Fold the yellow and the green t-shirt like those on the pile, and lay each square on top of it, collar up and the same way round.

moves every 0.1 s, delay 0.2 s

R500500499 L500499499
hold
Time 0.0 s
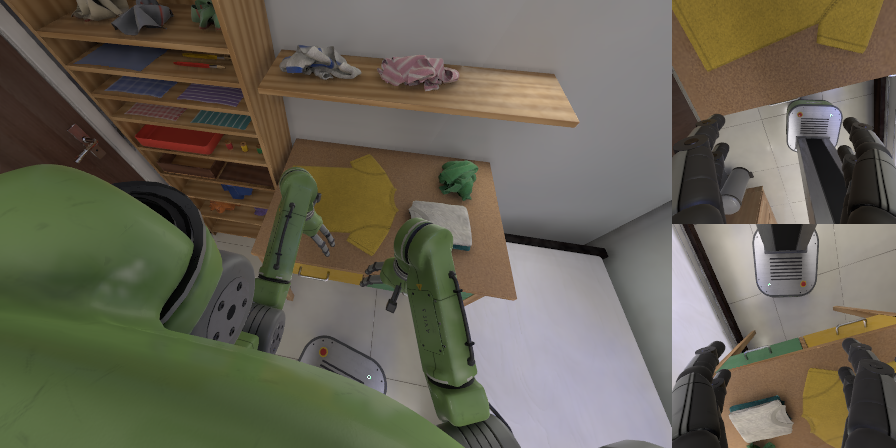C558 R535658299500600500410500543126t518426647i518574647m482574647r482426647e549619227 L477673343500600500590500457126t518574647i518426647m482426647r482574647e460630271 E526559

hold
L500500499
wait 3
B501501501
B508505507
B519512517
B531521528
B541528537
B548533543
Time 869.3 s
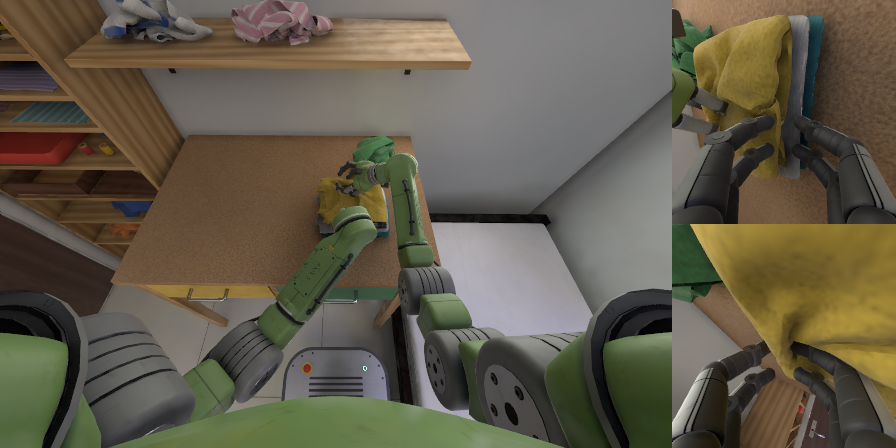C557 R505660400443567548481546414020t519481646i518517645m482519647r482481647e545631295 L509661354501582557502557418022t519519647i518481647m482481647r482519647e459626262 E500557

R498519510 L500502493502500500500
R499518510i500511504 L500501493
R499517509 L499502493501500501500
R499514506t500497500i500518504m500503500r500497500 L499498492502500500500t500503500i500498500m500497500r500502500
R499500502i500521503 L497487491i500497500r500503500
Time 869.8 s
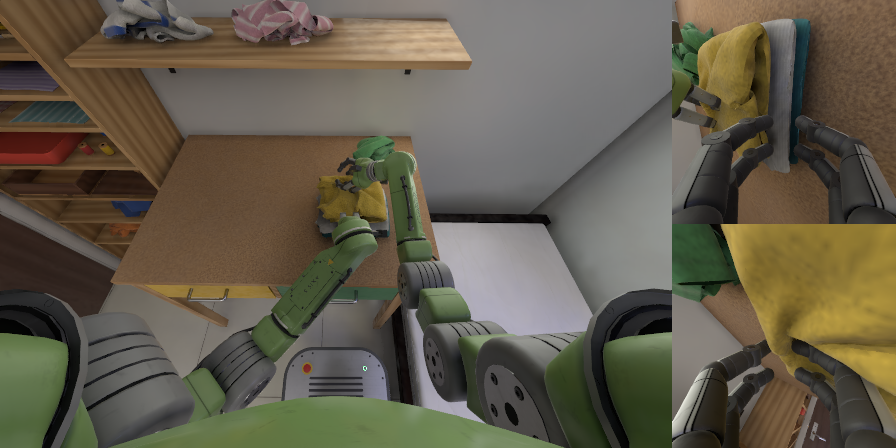C557 R505660405443566549481547414019t519480646i518515646m482520647r482480647e545629299 L509661349501580560502559420024t519520647i518480647m482480647r482520647e456627257 E500557

R499485498i500523503r500498500 L495475492r500502500
R499478497t500496500i500526502m500504500r500496500 L494475493500501501500t500504500i500496500m500496500r500504500
R499477496500501500500t500497500m500503500r500498500 L493481494499503503500t500502500i500498500m500498500r500502500
R500482496498502499500t500497500i500510499m500503500r500497500 L492488496499507506500t500503500i500497500m500497500r500503500
R501487498496502499500t500498500i500494499m500502500r500498500 L492494498500511508500r500502500
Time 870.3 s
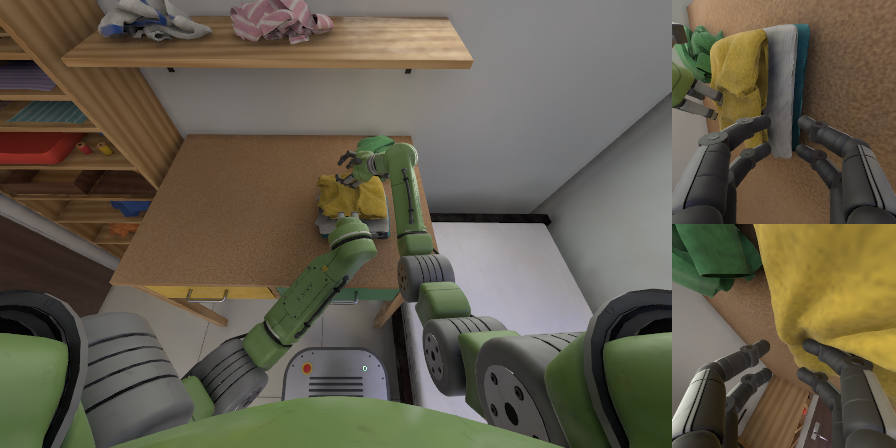C557 R505654405444566549481547414045t519476646i518536649m482524647r482476647e545626298 L507653344501579561500561421032t519524647i518476647m482476647r482524647e454624253 E500557

R502491499494502499500i500487499 L490497499500513509500i500498500m500498500r500502500
R503492498494503499500t500501500i500500499m500498500r500503500 L489498500499513509500t500501500i500498500m500498500r500502500
R505492497494503499500t500499500i500493499m500501500r500499500 L489498500499513509500
R507493496494503499500m500502500r500498500 L488498500499513510500t500501500
R508492496495503499500 L486498500499513510500i500499500r500501500
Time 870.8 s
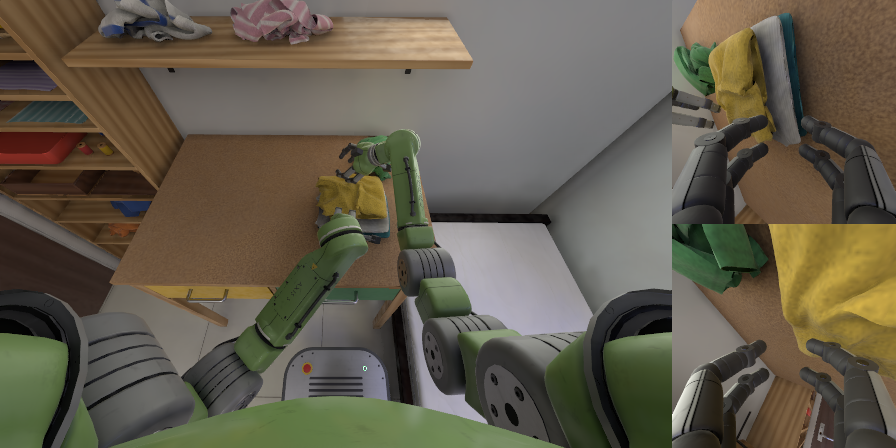C557 R507648404447572546478540411045t519474646i518535647m482525647r482475647e545623301 L502650344502580559475558422037t519527647i518473647m482473647r482527647e452624251 E500557

R509494495495503499500t500498500i500498500m500502500r500498500 L485497501499513509500t500501500i500499500m500499500r500501500
R510494495494502499500t500499500 L485498501500514509500t500501500i500499500
R512494494494502499500t500499500m500501500r500498500 L484498502500514509500t500502500i500499500m500498500r500501500
R513495494494503499500m500501500 L482498502499513509500i500499500r500501500
R514495493494503499500t500499500i500501500m500501500 L482498502499513509500i500498500r500502500
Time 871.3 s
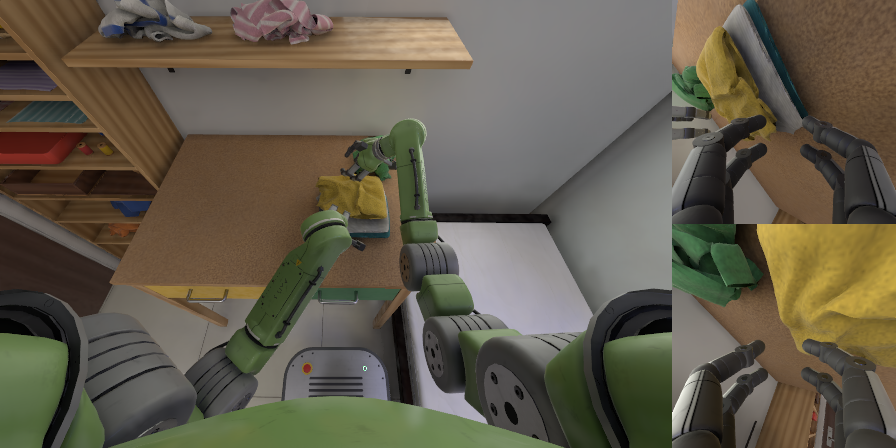C557 R512645402451577540473530409041t519472646i518529647m482528647r482472647e546619303 L493649345503582558444549433041t519528647i518472647m482472647r482528647e450624249 E500557

R515495493494502499500m500501500 L481499503500513510500i500499500r500501500
R517496493494502499500t500499500m500501500r500499500 L480499504500513510500t500501500i500499500m500499500r500501500
R518496492494503499500m500501500 L478498504499513510500i500499500r500501500
R519496491494503499500t500499500i500501500m500502500r500499500 L477498504499513509500
R520497491494503499500m500501500 L476498505500513509500i500499500r500501500
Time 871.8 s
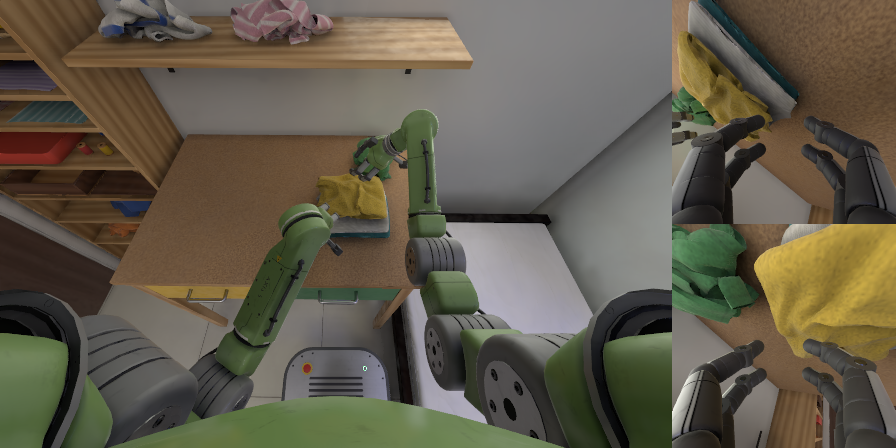C557 R520643399454582535469522407043t519471646i518529647m482529647r482470647e549616304 L484649347503583556424538447043t519530647i518471647m482470647r482529647e449624248 E500557

R521497491494503499500t500498500i500502500m500501500r500499500 L476499505500513510500t500501500i500499500m500499500r500501500
R522497490494502499500t500499500m500501500r500499500 L475499505499513510500i500499500r500501500
R523497490494502499500t500499500r500498500 L474499506499513509500t500502500i500498500m500498500r500502500
R524497489494503499500m500501500 L473499507500514509500t500501500
R526498489494503499500t500499500i500501500m500501500 L472499507500514510500t500501500
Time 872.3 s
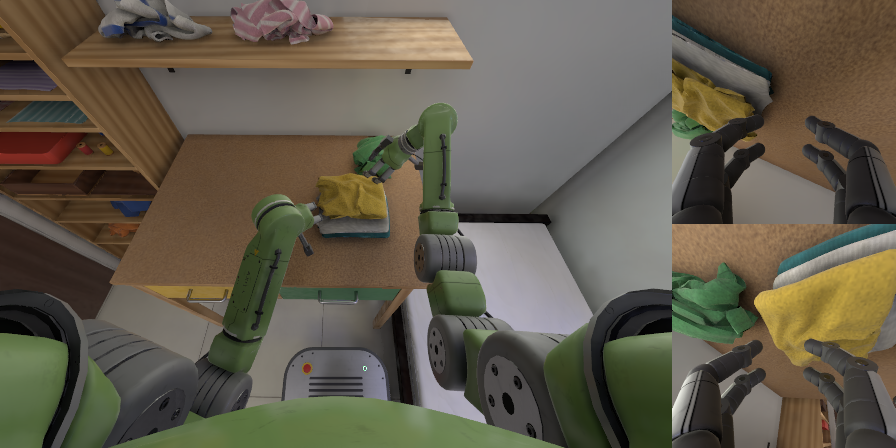C557 R531642394456586528465512407046t519469646i518531647m482531647r482469647e553614304 L471648350502584554408523467046t519531647i518469647m482469647r482531647e449625248 E500557

R526498488494502499500m500501500 L470499507499513510500
R527498488494502499500t500498500i500501500m500502500r500499500 L469500507499513510500t500501500i500499500m500499500r500501500
R528499488494503498500t500499500i500501500 L469499508500513509500
R527500488494503498500m500501500 L470500507500512509500
R517499492 L480499504500507506500
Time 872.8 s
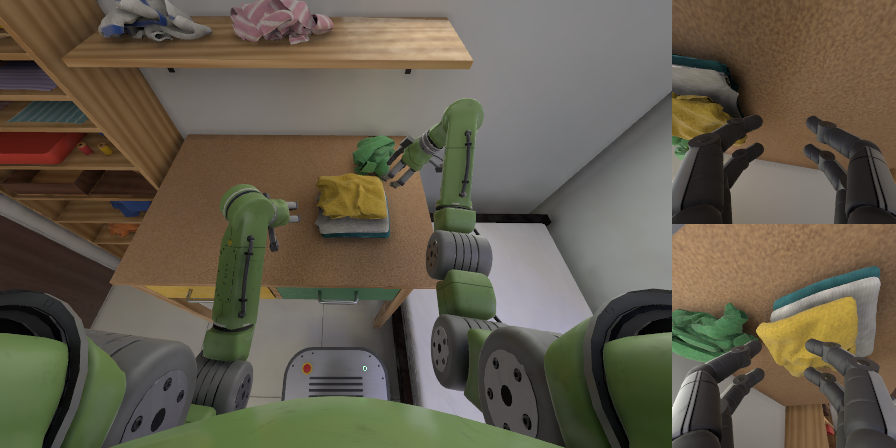C557 R545641388459589521460503408049t519467646i518532647m482532647r482468647e559610303 L456648354502585553401507492049t519532647i518468647m482468647r482532647e449625251 E500557

R507499496
hold
L500499499500500500500
hold
hold
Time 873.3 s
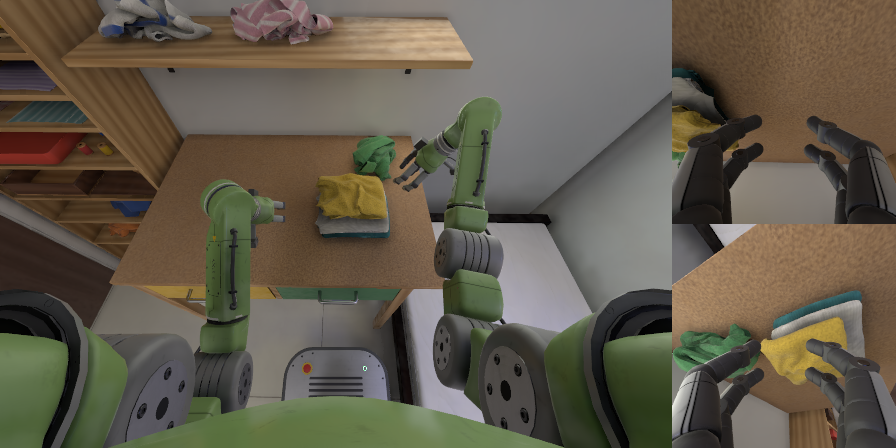C557 R551641386461590518458500409049t519467646i518533647m482533647r482467647e560609303 L449648356501585552400500501049t519533647i518467647m482468647r482533647e449625252 E500557

L500500499
hold
R499499499 L500500499
R498499498 L499500499
hold
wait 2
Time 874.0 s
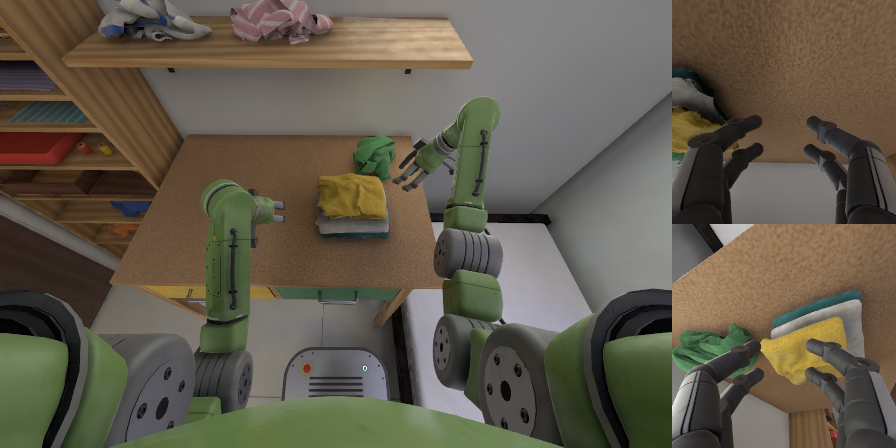C557 R551641386461590518458500409049t519467646i518533647m482533647r482467647e560609303 L449648356501585552400500501049t519533647i518467647m482468647r482533647e449626252 E500557

R499500495502498500500 L507499500500494497500
R497501491504497500500i500498500m500499500r500501500 L513499500499488493500t500499500i500501500r500499500
R496502489505496499500t500501500i500499500 L516499500499486492500
R495502489505496499500t499500500 L516498500500486492500m500502500
R495503489505496500500t500501500m500499500 L516498501500486491500m500501500
R495503489505496500500i500499500r500501500 L516499501499486491500t500499500i500501500m500502500r500499500
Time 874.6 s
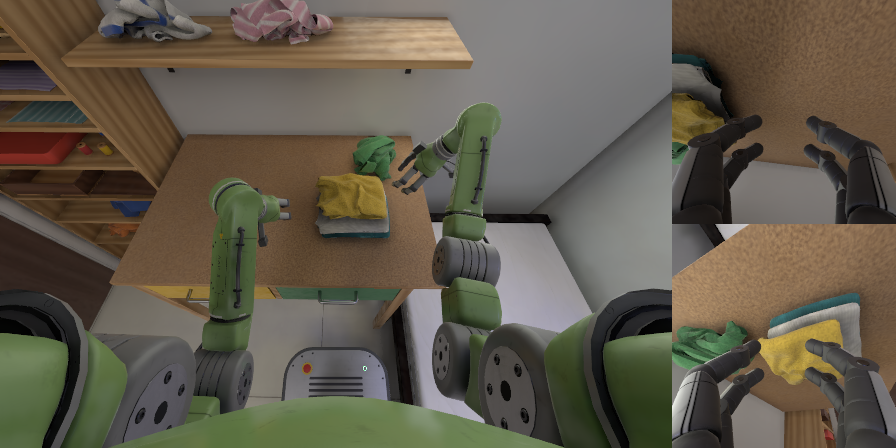C557 R550642383461589522463506407048t519468646i518532647m482532647r482468647e559614298 L454648357500586551402509485048t519532647i518468647m482468647r482532647e450624253 E500557

R494503490506496499500t500504500i500493499m500494499r500506499 L516499501499487491500m500501500
R494503490506496499500t500501500i500499500m500499500r500501500 L517499501499487491500t500499500i500501500m500502500r500499500
R494504490505496499500 L517499501500486491500m500501500
R494504490505496500500t500500501i500502500m500501500r500499500 L517499501500486492500t500499500i500501500m500502500r500498500
R493504490505496500500t500501500 L517500501499486492500m500500499r500499500
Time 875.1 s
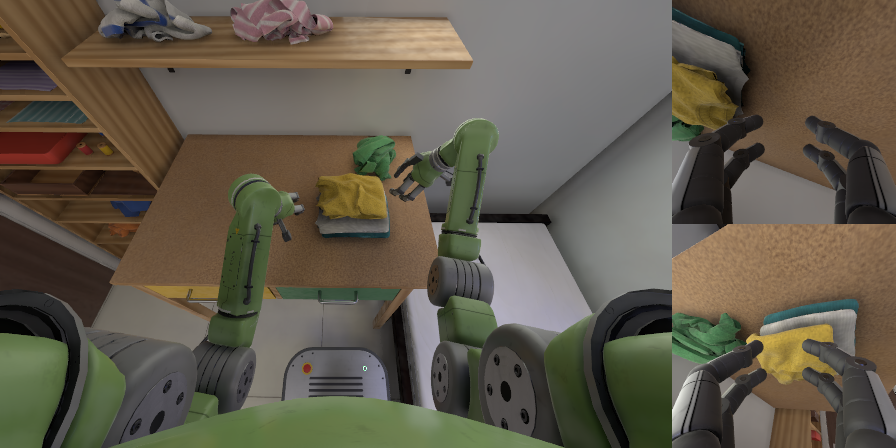C557 R547644378460587528469516406043t518470647i518529647m482529646r482471647e557620290 L463648358501586550411524460046t519531647i518469647m482470647r482531647e451623256 E500557

R493504490505496499500i500499500r500501500 L517499502499486491500m500501500
R493504490505496499500 L517499502499486491500t500499500i500501500r500499500
R493504490505496499500 L517500501500487491500
R492504490505496500500t500501500m500499500 L518499501500487491500i500502500
R492504490505496500500i500499500r500501500 L518499502499486491500t500499500i500501500m500501500r500499500
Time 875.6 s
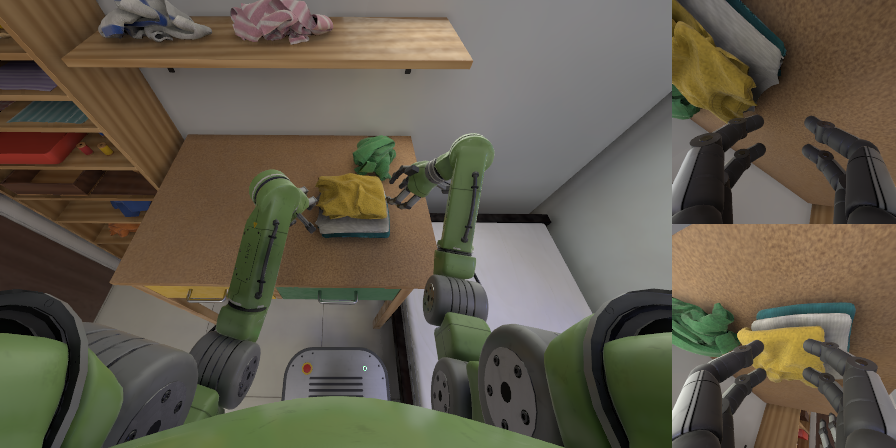C557 R543646373459585533476525406043t518471647i518529647m482530646r482471647e555626283 L472648359501587549429535439044t519530647i518470647m482471647r482530647e452621259 E500557

R492504490505496499500t500504499i500494499m500495499r500505499 L518500502499486492500i500501500
R492505491505496499500t500501500i500499500m500498500r500501500 L518502502500486492500t500499500i500501500m500502500r500498500
R491505491505496500500 L518503502500487491500t500499500m500501500
R490504491505496500500i500501500r500499500 L518505502499487491500m500501500
R489505491505496499500 L519506503499486491500t500499500i500501500
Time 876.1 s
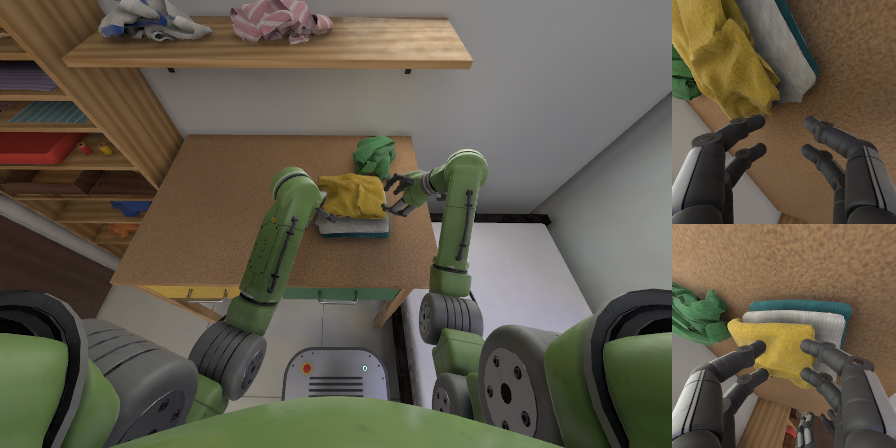C557 R539649369458582538483534407037t518473646i518526646m482527646r482473646e553631276 L482649360502587549454544423041t519529647i518471647m482472647r482528647e455619262 E500557

R488506492505496499500 L519507503500486491500m500501500r500499500
R488506492505496499500t500504499i500495499m500495499r500506499 L519508503500486491500t500499500i500502500
R488506492505496499500t500502500i500499500m500499500r500501500 L519509502499486491500i500501500
R488505492506496500500t500503500i500496500m500496500r500504500 L520509502499487492500t500499500i500502500m500501500r500499500
R488505492505496500500t500499501i500502501m500501501r500498501 L519508502500488492500i500501500
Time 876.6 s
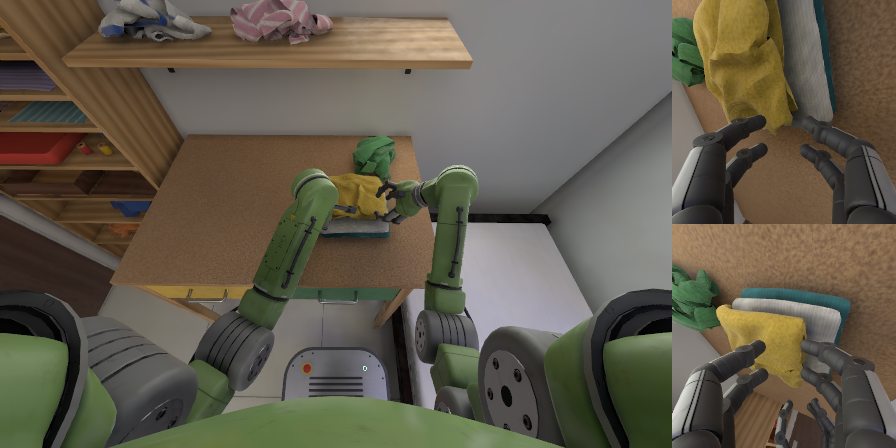C557 R533652365456580542491543410035t518474646i518525646m482525646r482475646e551635268 L492653362503588548482548414039t519527647i518473647m482473647r482527647e458619266 E500557

R492503495503497500500 L511505502500492495500
Rt500499500i500502500 L504502500500497498500
hold
hold
Le499505500
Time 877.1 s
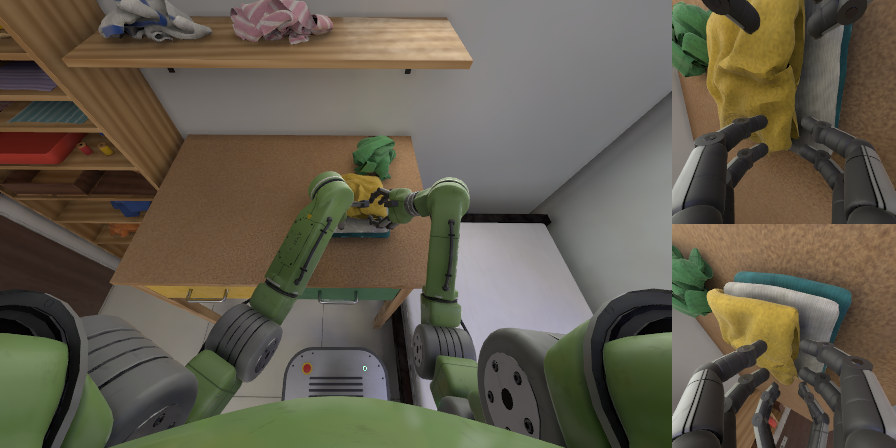C557 R529654363454577545495548412036t518474647i518526647m482526647r482474647e550637265 L499656364504588548499548412037t519526647i518474647m482474647r482526647e460619268 E500557

L499499499
R500503499 L499502500
R499509500 L499508501
R499513501 L499513501
R500512502 L500513501
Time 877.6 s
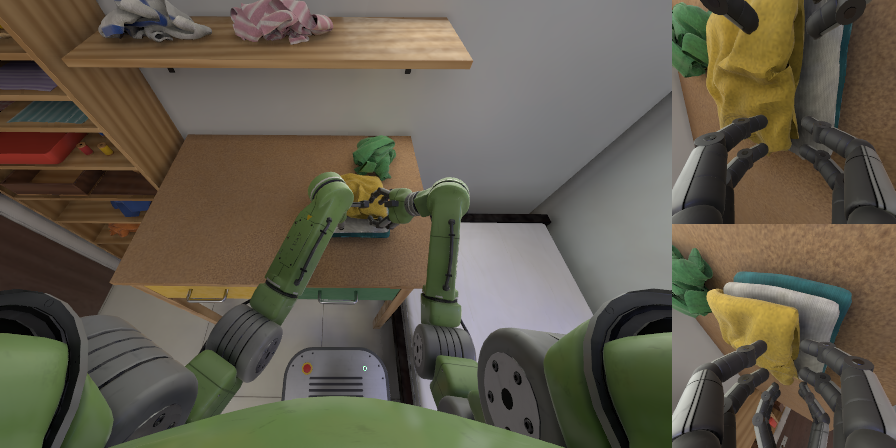C557 R529655363454577544495548412036t518474647i518526646m482526647r482474647e550637265 L498657364504588548499548412037t519526647i518474647m482474647r482526647e460620268 E500557

R500510502 L500509501
R500506502 L500506501
R499503501t500501500i500499500m500498500r500502500 L499504501t500498500i500502500m500502500r500498500
R499502501t500506498i500491498m500491497r500510497 L500503501t500494499i500508498m500509498r500492498
Rt500515495i500479493m500479492r500522492 L500503501t500485495i500522492m500522492r500478492
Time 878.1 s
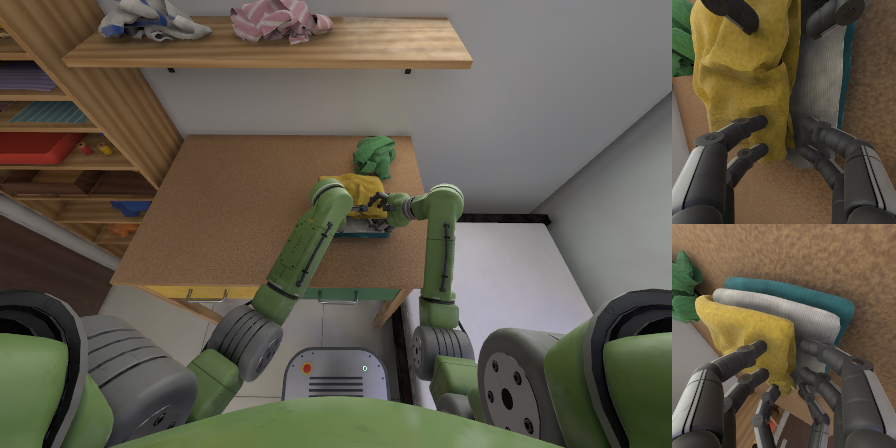C557 R529660364454577544495548412036t518474647i518526646m482526647r482474647e550638264 L498662365504588548499548412036t519526647i518474647m482474647r482526647e460621268 E500557

R500501501t500523491i500468486m500468486r500532486 L500502501t500476490i500533485m500534484r500467485
R500501501t500522491i500470485m500470485r500529485 L499501501t500477489i500531484m500531484r500469484
R500501500t500516494i500480491m500480491r500520491 L499501500t500487495i500518493m500520491r500479491
R499501500i500480491m500480491r500520491 L500501500t500486494i500518492m500521490r500479490
R499501500t500517492i500479489m500479489r500521489 L500501501t500484493i500520490m500523488r500476488
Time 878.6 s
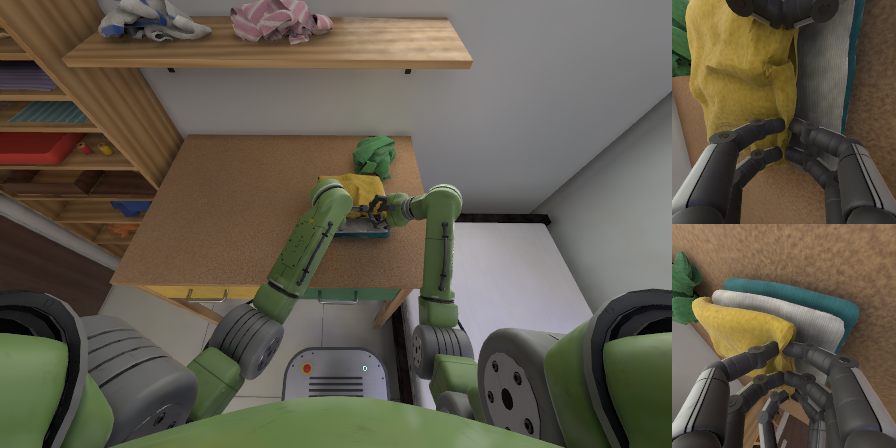C557 R529661365454577544495548412000t518490642i518506640m482505640r482495640e550638265 L498663366504588548499548412000t519510642i518494640m482492641r482508641e460622269 E500557

R499501501t500518491i500477487m500477487r500523487 L500501501t500482491i500522488m500526486r500475486
R500502501t500519491 L499501501r500474486
R500502501 L499501501t500481491i500523487m500526485r500474485
R499501501t500519490i500476486m500476486r500524486 L500502501r500473485
Rt500519490i500475486 L500501501t500481490i500524486m500527484r500473484
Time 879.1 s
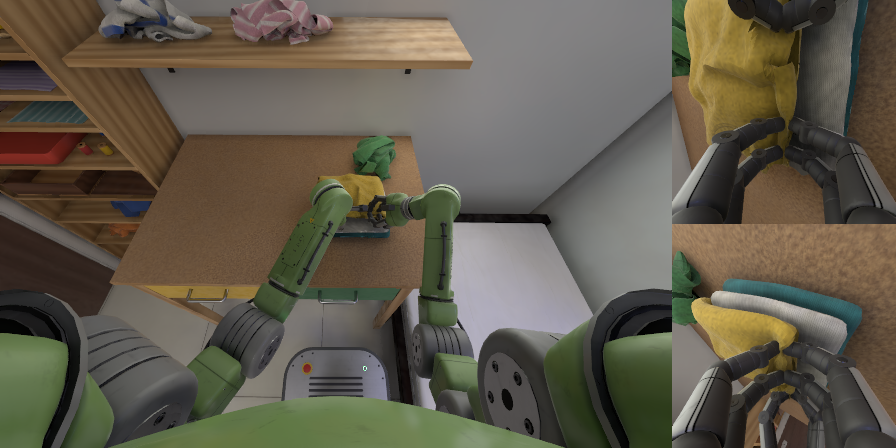C557 R529662366454577544495548412000t518490644i518506642m482505642r482495642e550638265 L498664367504588548499548412000t519510643i518494641m482493643r482508643e460622269 E500557

Rm500475486 Lt500480490i500525486r500472484
R500500500m500475485
Rt500520489r500525485 Lm500528484
Ri500475485 Lt500480489i500526485r500472483
Lm500529483r500471483
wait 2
Lt500479488m500529482
R499501500 Li500527484
hold
R500500500
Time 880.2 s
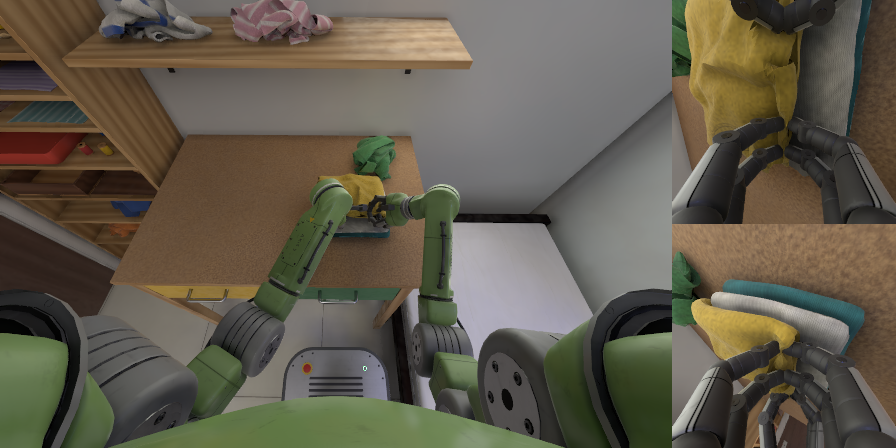C557 R529662366454577545495548412000t518490644i518506642m482505642r482495642e550639266 L499664367504588548499548412000t519509645i518494642m482493644r482508644e460622270 E500557

hold
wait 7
R499496499 L499498499
R500493498 L499494497
R501491495 L499491495
R503491492 L499491492
